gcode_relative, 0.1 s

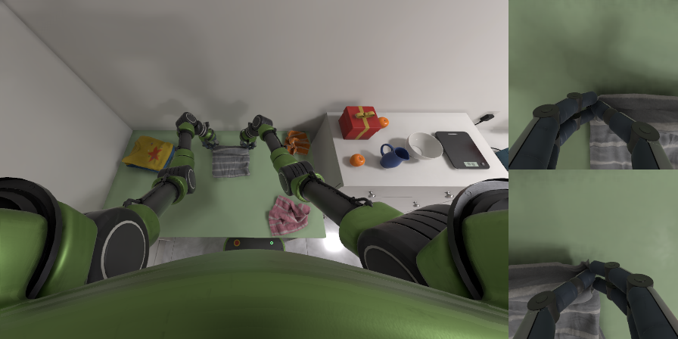R 656 34 836, 11 0 -99, -1 -100 0, 0, tips 0 -7 146, 12 4 147, -12 5 147. L 657 254 835, 8 2 -100, 0 -100 -2, 0, tips 0 6 145, 12 -4 146, -12 -4 147. Base. Head 0 64. Camera 97 1 1683, 43 0 -90, 0 -100 0

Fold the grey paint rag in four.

T1 G91 G1 X2.2 Y0.5 Z-6.1 A0.0 B-0.1 C0.0 S0.0
T2 G91 G1 X2.0 Y0.0 Z-6.2
